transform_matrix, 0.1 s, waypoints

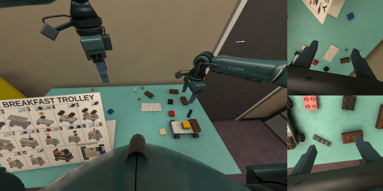R 476 -272 111, -1 0 -100, 100 6 -1, 78. L 410 118 316, 0 0 -100, 96 29 0, 68. Base. Head -3 46. Camera 110 -4 502, 70 -4 -72, -5 -100 0
right matrix: -0.065 0.998 -0.007 0.476 0.998 0.065 -0.002 -0.272 -0.001 -0.007 -1.000 0.111; gripper: 0.078
left matrix: -0.290 0.957 0.000 0.410 0.957 0.290 0.001 0.118 0.001 0.000 -1.000 0.316; gripper: 0.068
base: 0.000 0.000 0.000
head: -0.053 0.798

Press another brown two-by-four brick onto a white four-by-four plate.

right matrix: -0.103 0.995 0.000 0.518 0.995 0.103 -0.001 -0.299 -0.002 0.000 -1.000 0.072
left matrix: -0.281 0.960 -0.003 0.410 0.960 0.281 0.000 0.118 0.001 -0.003 -1.000 0.316
head: -0.043 0.799
